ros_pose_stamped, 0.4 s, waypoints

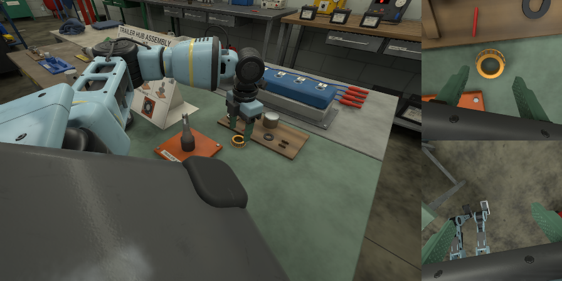R 444 -297 315, 0 0 -100, 0 -100 0, 110. L 434 477 55, -1 0 -100, 13 -99 0, 64. Base. Head 67 42. Camera 166 77 438, 29 69 -67, 92 -39 0
right_pose: {position: {x: 0.4440, y: -0.2968, z: 0.3150}, orientation: {x: 1.000, y: 0.000, z: 0.000, w: 0.000}}
right_gripper: {position: 0.1100}
left_pose: {position: {x: 0.4336, y: 0.4766, z: 0.0546}, orientation: {x: 0.998, y: 0.064, z: -0.005, w: 0.001}}
left_gripper: {position: 0.0639}
base: {forward: 0.0000, left: 0.0000, turn_left: 0.000}
head: {pan: 1.173, tilt: 0.731}

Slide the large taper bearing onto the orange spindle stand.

right_pose: {position: {x: 0.4439, y: -0.2969, z: 0.3150}, orientation: {x: 1.000, y: 0.000, z: 0.000, w: 0.000}}
left_pose: {position: {x: 0.4376, y: 0.4802, z: 0.0109}, orientation: {x: 0.998, y: 0.064, z: -0.002, w: -0.003}}
base: {forward: -0.0001, left: 0.0000, turn_left: 0.000}
